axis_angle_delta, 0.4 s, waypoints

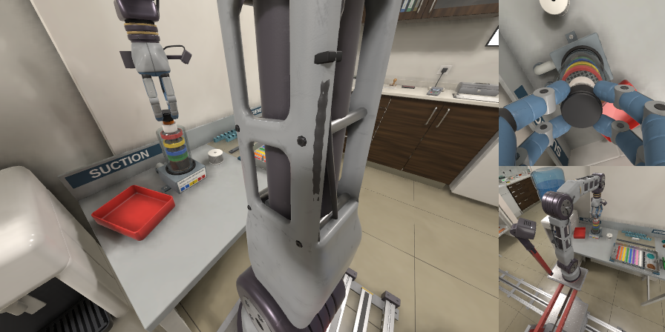R 750 -92 225, 1 0 -100, -92 39 -1, 21, tips 20 -18 145, 18 19 146, -18 18 146, -18 -19 146. Base. Camera 304 120 358, 51 -65 -57, -79 -61 0

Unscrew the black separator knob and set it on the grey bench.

rotation: 0.00 0.00 -1.00 4.1; gripper: 5.3; thumb: -0.1 -1.6 0.1; index: 0.0 1.5 0.0; middle: 0.0 1.6 0.0; ring: 0.0 -1.6 0.0
base: 0.0 0.0 0.0
